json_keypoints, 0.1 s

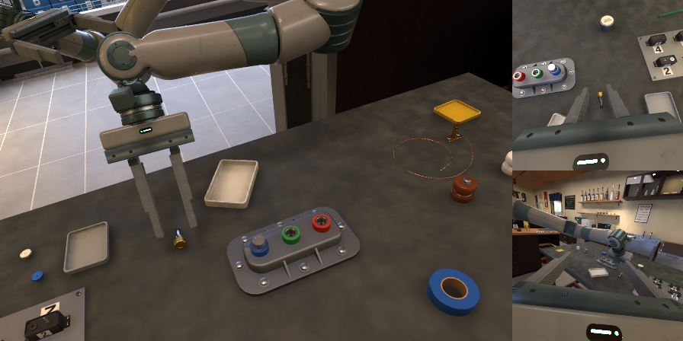R 648 -136 245, 4 100 -7, 100 -4 -3, 128. L 847 182 54, 40 39 -83, 73 -69 2, 42. Camera 1088 509 465, -63 -42 -65, -47 88 -11
{"right": {"points": [642.7, -256.1, 253.0, 573.8, -133.3, 246.7, 721.6, -139.7, 242.6]}, "left": {"points": [799.2, 135.3, 153.5, 869.0, 161.3, 54.5, 824.3, 203.5, 53.2]}}

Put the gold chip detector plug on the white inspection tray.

{"right": {"points": [642.6, -255.9, 253.6, 573.6, -133.1, 247.1, 721.4, -139.4, 243.2]}, "left": {"points": [804.1, 130.4, 148.8, 873.1, 160.4, 50.4, 827.9, 202.1, 50.6]}}
